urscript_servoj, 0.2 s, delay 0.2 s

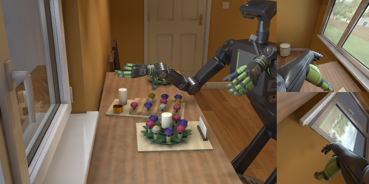R joints 41 12 -18 90 -18 -37 -54, 712 -245 1099, 76 -65 5, 65 76 7, 72, tips 15 4 125, 24 90 126, 6 90 125, -10 40 66, -21 39 59. L joints 41 65 -2 142 42 -102 118, 441 331 1188, 78 -34 -53, -43 -90 -6, 96, tips 15 12 123, 21 -106 124, 4 -106 125, -13 -107 122, -28 -104 102. Torso joints 411. Base. Camera 1128 1278 1585, -30 -88 -36, -95 32 -1
servoj([0.7073, 0.2174, -0.3069, 1.5702, -0.3058, -0.6522, -0.9476]) # right
rq_move(64) # right
set_thumb([0.015, 0.004, 0.125]) # right
set_index([0.024, 0.090, 0.126]) # right
set_middle([0.006, 0.090, 0.125]) # right
set_ring([-0.010, 0.040, 0.066]) # right
set_little([-0.021, 0.039, 0.059]) # right
servoj([0.7159, 1.1380, -0.0409, 2.4753, 0.7383, -1.7833, 2.0630]) # left
rq_move(0) # left
set_thumb([0.015, 0.012, 0.123]) # left
set_index([0.021, -0.106, 0.124]) # left
set_middle([0.004, -0.106, 0.125]) # left
set_ring([-0.013, -0.107, 0.122]) # left
set_little([-0.028, -0.104, 0.102]) # left
set_torso([0.411])
set_base([0.000, 0.000, 0.0000])

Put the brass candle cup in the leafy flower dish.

servoj([0.7792, 0.2192, -0.3026, 1.5067, -0.1083, -0.8713, -0.8889]) # right
rq_move(63) # right
set_thumb([0.015, 0.003, 0.125]) # right
set_middle([0.006, 0.091, 0.125]) # right
set_ring([-0.010, 0.040, 0.067]) # right
set_little([-0.021, 0.039, 0.060]) # right
servoj([0.7091, 1.1390, -0.0374, 2.4765, 0.7370, -1.7807, 2.0637]) # left
set_torso([0.412])
set_base([0.000, 0.000, 0.0001])
